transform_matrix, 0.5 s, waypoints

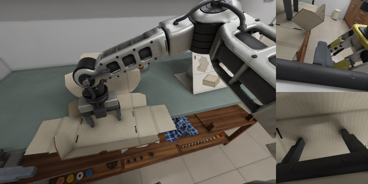R 371 46 15, 0 0 -100, 6 -100 0, 90. L 249 239 28, -5 -97 -24, -100 5 0, 0. Base. Camera 120 -20 364, 73 -17 -67, -23 -97 0
right matrix: 0.998 0.057 0.002 0.371 0.057 -0.998 0.001 0.046 0.002 0.000 -1.000 0.015; gripper: 0.090
left matrix: -0.017 -0.999 -0.052 0.249 -0.243 0.054 -0.969 0.239 0.970 -0.004 -0.243 0.028; gripper: 0.000
base: 0.000 0.000 0.000

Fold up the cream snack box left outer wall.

right matrix: 0.998 0.057 -0.003 0.372 0.057 -0.998 0.003 0.045 -0.003 -0.003 -1.000 0.007
left matrix: -0.046 -0.998 -0.043 0.307 -0.693 0.063 -0.719 0.308 0.720 -0.003 -0.694 0.038
